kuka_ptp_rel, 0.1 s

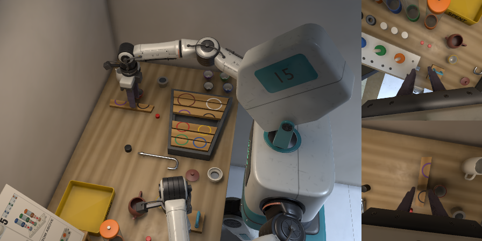R joints 100 28 -115 41 -69 84 10, 626 -340 52, 0 0 -100, 0 -100 0, 45. L joints 106 59 -85 129 -72 99 -77, 330 220 138, 0 0 -100, 52 -86 0, 41. Torso joints 291. Base. Camera 231 609 1159, 13 -62 -78, -98 -19 -1

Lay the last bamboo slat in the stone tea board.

R: PTP_REL {A1 -0.80, A2 0.16, A3 -0.03, A4 0.32, A5 -0.17, A6 -0.91, A7 0.15}
